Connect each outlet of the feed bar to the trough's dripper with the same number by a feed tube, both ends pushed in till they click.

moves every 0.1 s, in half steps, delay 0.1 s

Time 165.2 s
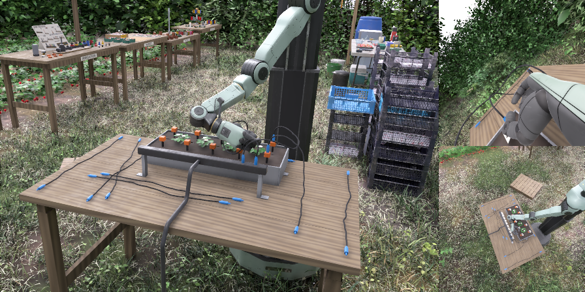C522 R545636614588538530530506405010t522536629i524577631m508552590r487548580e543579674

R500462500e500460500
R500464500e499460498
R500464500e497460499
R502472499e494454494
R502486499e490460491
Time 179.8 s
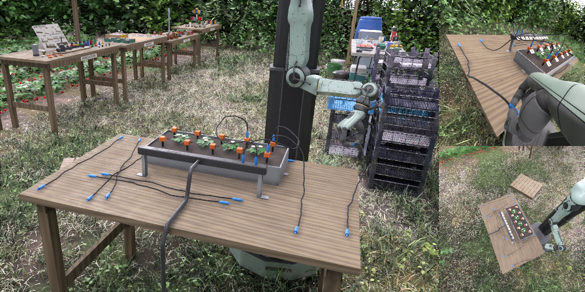C522 R654654644520595475404513474000t522543628i525566631m508554576r486552567e600593716

R518418472475460494500
R523416475475462494500
R526414476477462495500
R526414476479460495500
R526412478481460494500
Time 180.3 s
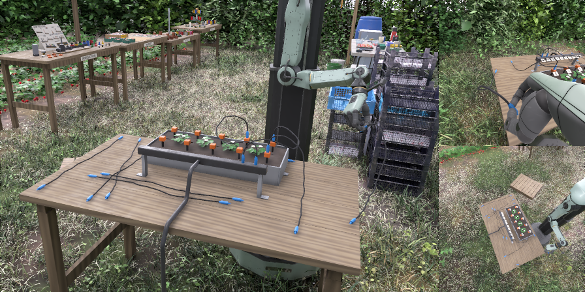C522 R661630637536587466422508438000t522543628i525566631m508554576r486552567e590592722

R526412478483460493500
R524412479485460493500
R519412481488458489500
R514412485492458488500
R504418488493460487500
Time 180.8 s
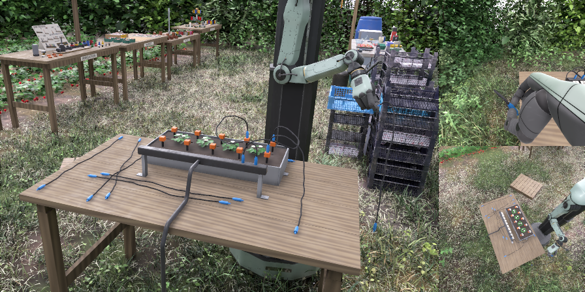C522 R668606632554580474453504412000t522543628i525566631m508554576r486552567e586592726

R495428491493462487500
R486440496495464487500
R475452502498468488500
R470460504499470490500
R468468507499470492500
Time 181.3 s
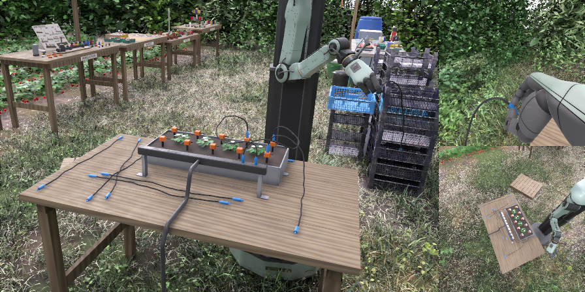C522 R665588631569572493486504401000t522543628i525566631m508554576r486552567e589591731

R465476508500470494500
R461480510501468496500i505477484
R460480512499466496500
R460482512499466496500
R462484511499470496500
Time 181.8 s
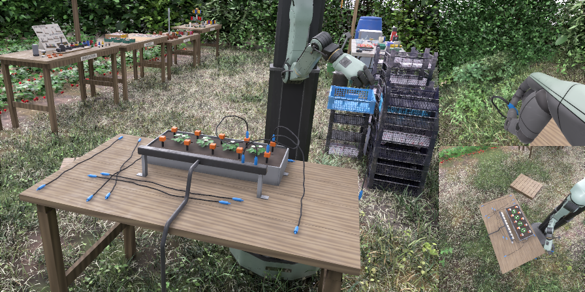C522 R655581635571569513516502401000t522543628i525566631m508554576r486552567e596592729

R465486510499478496500
R477490508499486498500
R492496503
hold
hold
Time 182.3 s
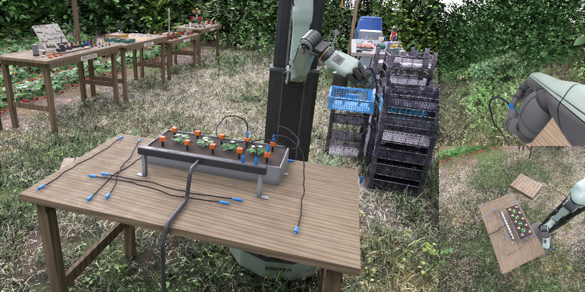C522 R649578637570567522530500405000t522543628i525566631m508554576r486552567e598592723

hold
hold
hold
hold
hold
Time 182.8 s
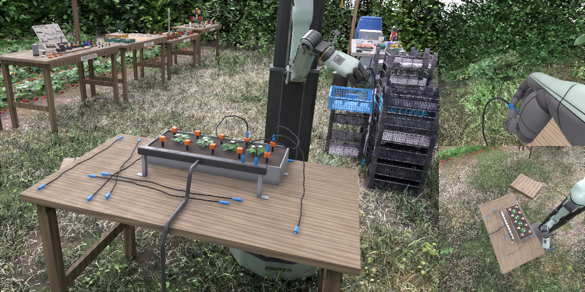C522 R649578637570567523530501405000t522543628i525566631m508554576r486552567e598592722

B499500496
B498500488
B496500479
B494500472
B493500466
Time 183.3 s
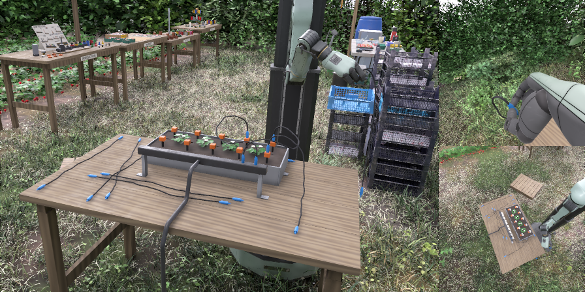C522 R645579636571567520526501403000t522543628i525566631m508554576r486552567e598592723

R498500501 B492500459
B491500453
B490501448
B489501443
B488501440
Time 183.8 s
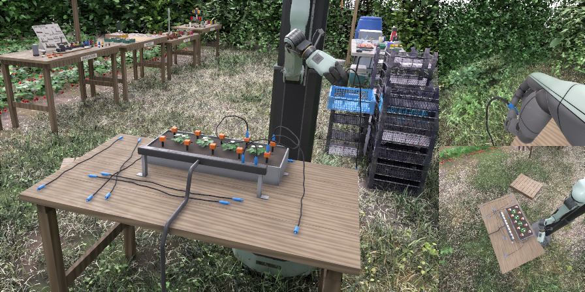C522 R627579635574567507508501400000t522543628i525566631m508554576r486552567e597592729

B487501438
B487501436
B487501435
R500500500 B487501434
B487501435
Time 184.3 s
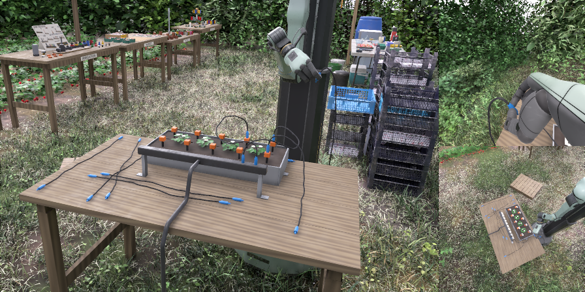C522 R603579639573567488484501401000t522543628i525566631m508554576r486552567e597592737

B487501437
B487501440
B488501443
Rt505522489i505477483 B490501448
B491500453
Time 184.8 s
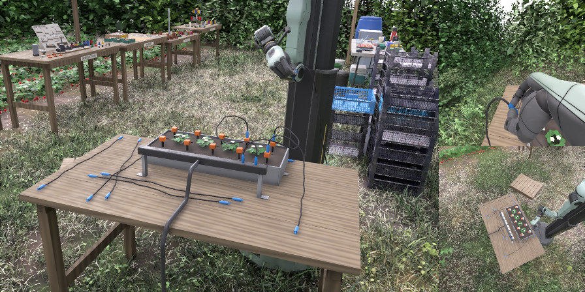C522 R582579648568567471461501408000t522543628i525566631m508554576r486552567e599592744

B492500459
B493500465
B494500471
B495500478
R502500499 B497500486
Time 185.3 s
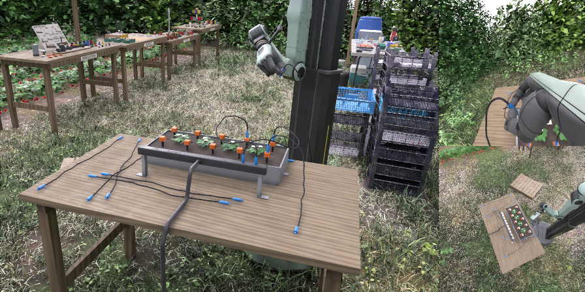C522 R570579655563567462448501414000t522543628i525566631m508554576r486552567e601592749

hold
B505500499
R499500498 B515500500
B527500501
B538500501
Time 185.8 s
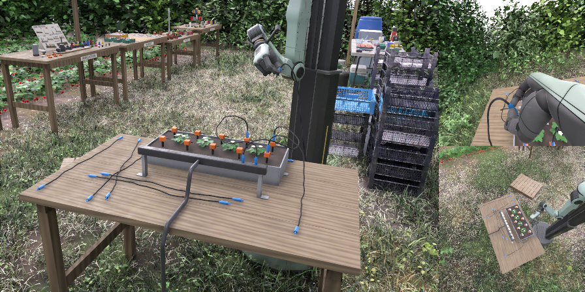C522 R566578654562568461447500415000t522543628i525566631m508554576r486552567e599592748

B547500501
B552500500
B554500500
B553500500
B549500500
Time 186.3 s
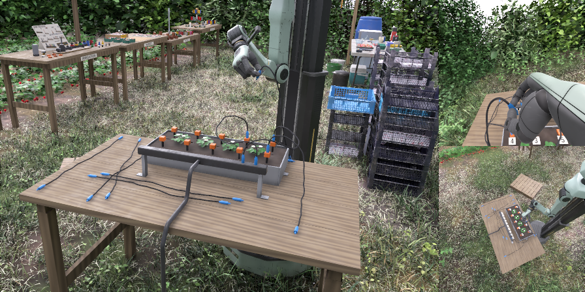C522 R542579639563567461447501415000t522543628i525566631m508554576r486552567e577592734

B542500500
B533500500
B522500500
B510500500
hold
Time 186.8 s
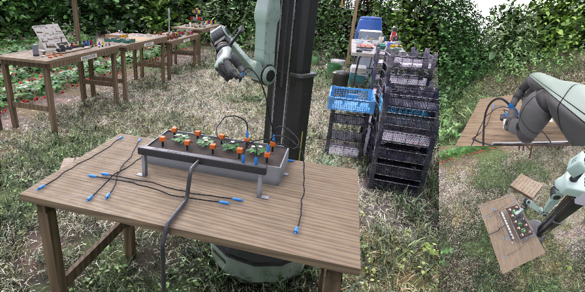C522 R526579628563567461447501415000t522543628i525566631m508554576r486552567e559592723

hold
hold
hold
hold
hold
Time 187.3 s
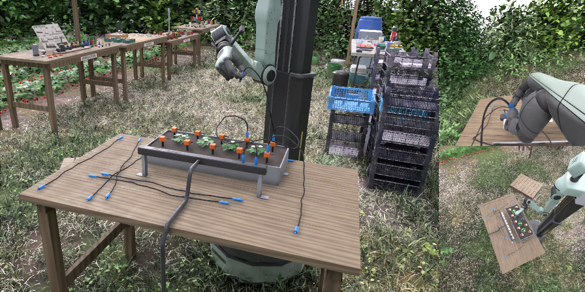C522 R527579629563567461447500415000t522543628i525566631m508554576r486552567e559592723

hold
R490516501500492500500
R475536500499484498500
R461552497496478495500
R456564496495472493500
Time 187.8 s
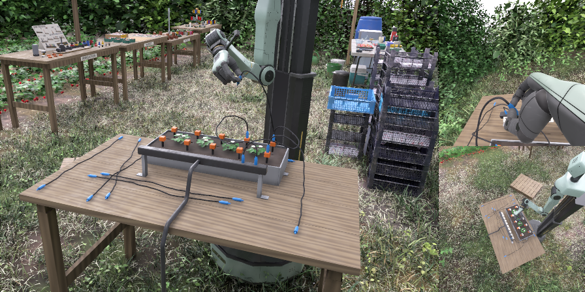C522 R523584629567567466454500411000t522543628i525566631m508554576r486552567e557593721

R461574499495472491500
R470580498492474490500
R482586496493474492500
R492590494495474491500
R498592494495476493500
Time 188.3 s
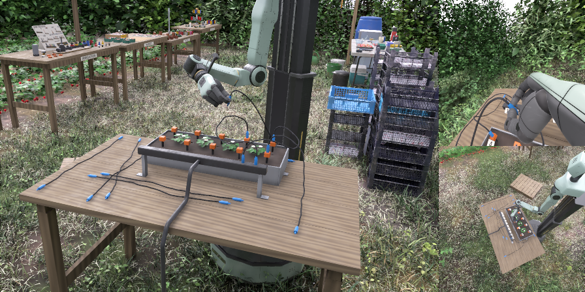C522 R516606629579558482480497402000t522543628i525566631m508554576r486552567e546592714

R504588492497478492500
R508584493499478492500
R510578492502478495500
R509572490504480494500
R507564491504480494500
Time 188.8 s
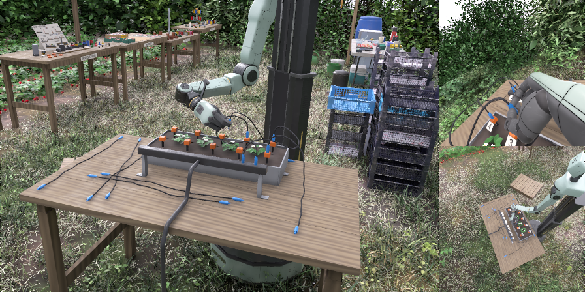C522 R518629627586550500502497400000t522543628i525566631m508554576r486552567e535590706

R506558494507480495500
R505552496508484497500t504523487i505477485
R503542497508488497500
R500530500506492498500
R498514501
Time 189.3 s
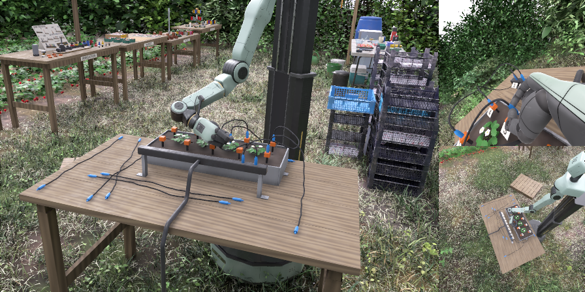C522 R519643627588545517518502402000t520543628i525566631m508554576r486552567e523585695

R500504500501498502500
hold
hold
hold
hold
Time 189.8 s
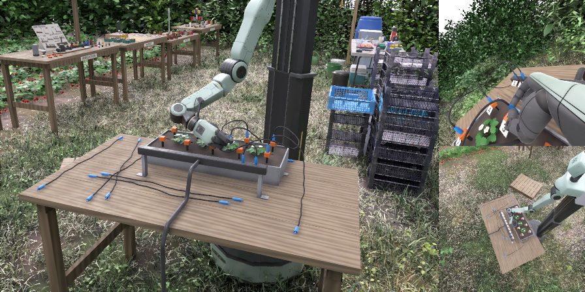C522 R519644627587545518519503402000t520543628i525566631m508554576r486552567e521583693

hold
R520498502505496496500
R539498503508490493500
R546506505507486491500
R544512504507488491500
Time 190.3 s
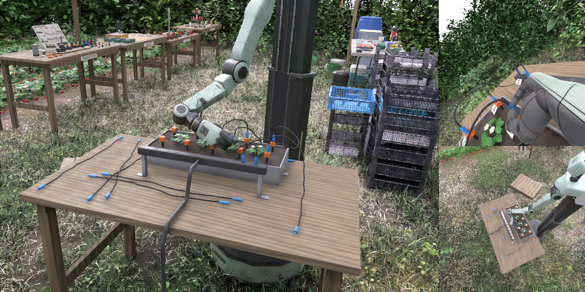C522 R525644628588541525525506403000t520543628i525566631m508554576r486552567e522584692

R526512501507494495500
R507510502
R498506501500500500500
hold
hold
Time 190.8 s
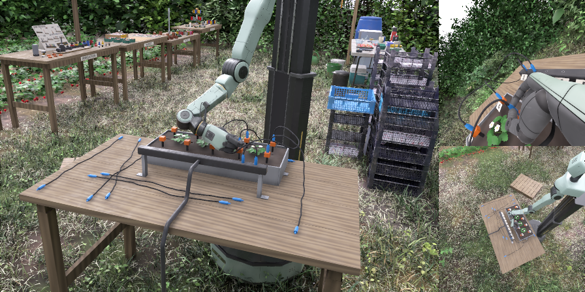C522 R529647628588537530529508405000t520543628i525566631m508554576r486552567e522583690

hold
hold
hold
hold
hold
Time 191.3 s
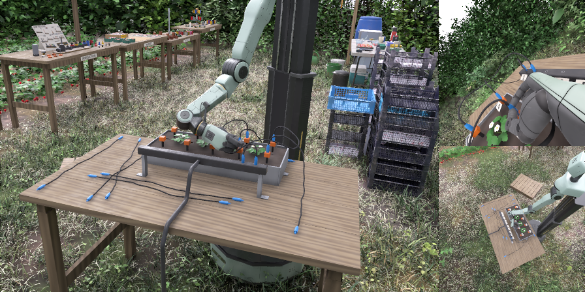C522 R529647628588538530529508405000t520543628i525566631m508554576r486552567e522583690

R501504502
R501508502
R500510500
R500510500
hold
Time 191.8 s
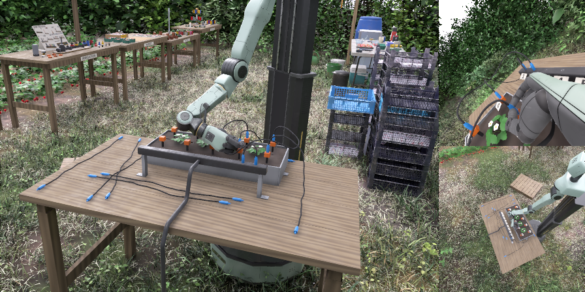C522 R529648628588537530529508405000t520543628i525566631m508554576r486552567e521582689

hold
hold
R500508500t506525486i506476483
R501512497
R502512499
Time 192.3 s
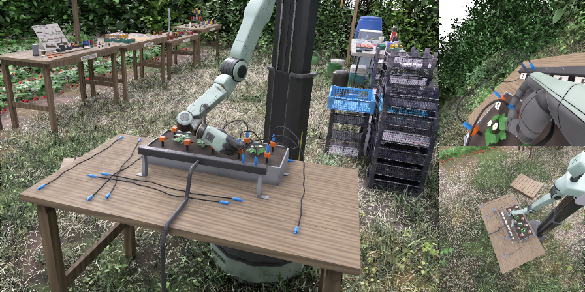C522 R529649628588538530529508405000t520543628i525566631m508554576r486552567e521582688

R501514502
hold
hold
R503514501
R503518501
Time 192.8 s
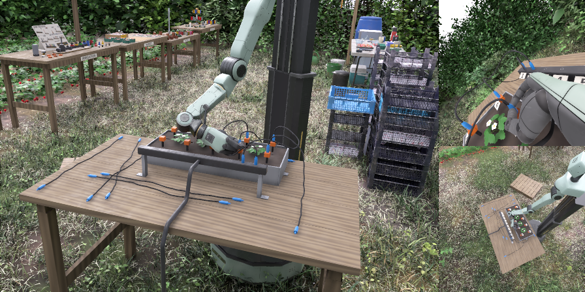C522 R529650628588538530529508405000t521543628i525566631m508554576r486552567e520581687

R501518502
R501518502
R501518504
hold
hold
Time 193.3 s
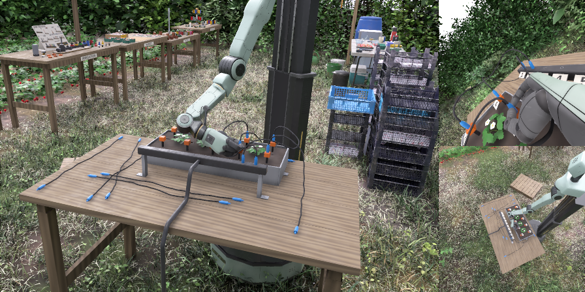C522 R529651628588538530529507405000t523543627i525566631m508554576r486552567e518580686

hold
R501510502
R501504502
R502496499
R502492499
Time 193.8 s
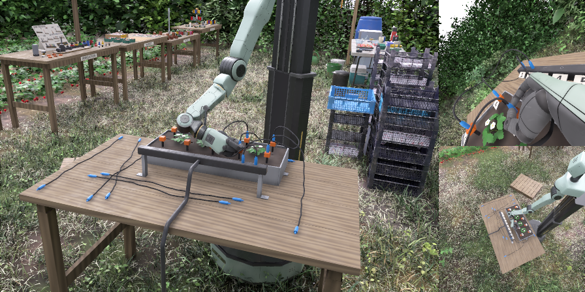C522 R529651628587538530529508405000t522543628i525566631m508554576r486552567e519581686

R502492499
hold
hold
hold
hold
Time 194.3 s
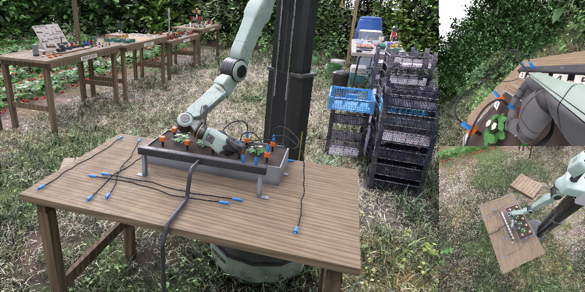C522 R529650628588537530529509405000t520543628i525566632m508554576r486552567e520582688

R501502497
R501508497
R504514499
R506516498
R501516497
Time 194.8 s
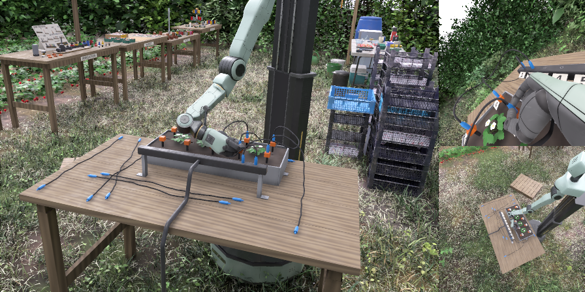C522 R529651628588537530529508405000t523543628i525566631m508554576r486552567e518580686

R497514497
hold
R499512498
R502508499
R502502499
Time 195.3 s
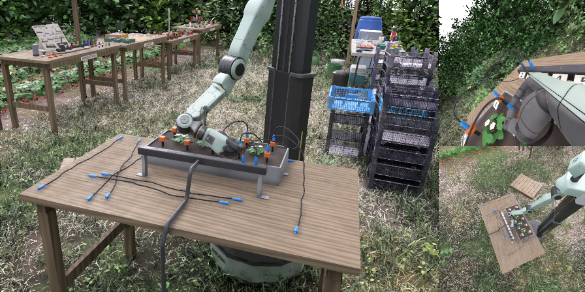C522 R529651628588538530529507405000t523542628i525566631m508554576r486552567e518579685

R502500499t502518491i504484488m500500503r500499503
R502498499t501504498i501500496m500499507r501497507
Rt500493502i499511499m500498508r500499508
R499500498t500491503i498513500m500499510r500499507
R499500496t500491502i498511501r500499506
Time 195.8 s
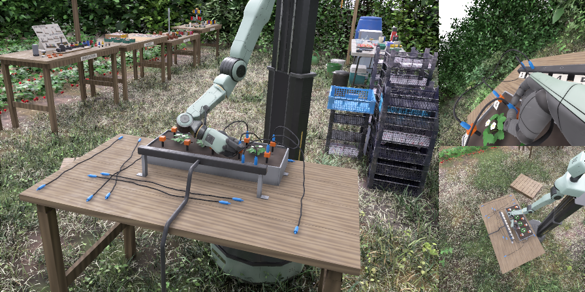C522 R529651628588538530529508405001t522541628i525569629m508552582r486549574e520581687

R495500498t500496499i499504500
R485498495t500500499i500499500
R476494492t500502499
R464488489
R459482487t501506498i501495498m500500498r500500497
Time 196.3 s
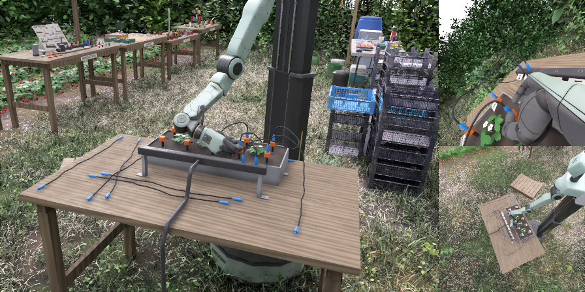C522 R525650626588537530529508405011t522535629i523578631m508552589r486548580e515578684

R459472487t500499500i500499500m500500501r501500500
R464468487t500502499i500496499m500500499r500500499
R478480493t500498501i500501501m500500501r500500502
hold
R500500500
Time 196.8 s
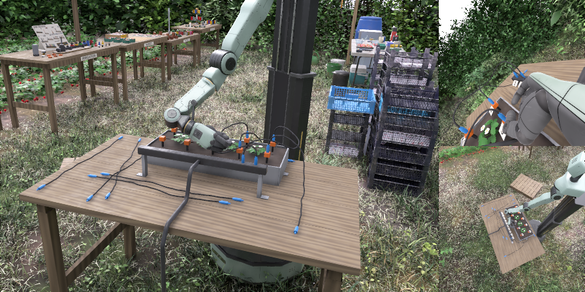C522 R517644623588538530529508405008t522537628i524575630m508552589r487548580e508572679

hold
hold
R482488502
R462474507
R447462512r500500499
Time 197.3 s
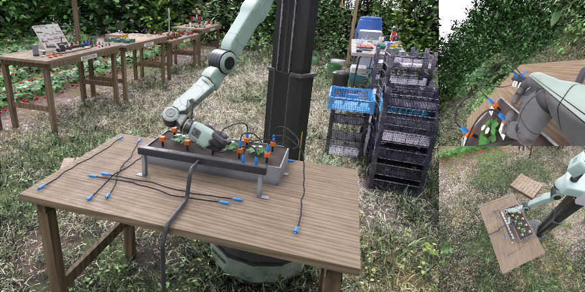C522 R514642624588538530529508405009t522536629i524576631m508552589r487548580e506571679

R445456517
R457462517501506502500
R479476518499512503500
R490482520499514503500
R488486527499520503500
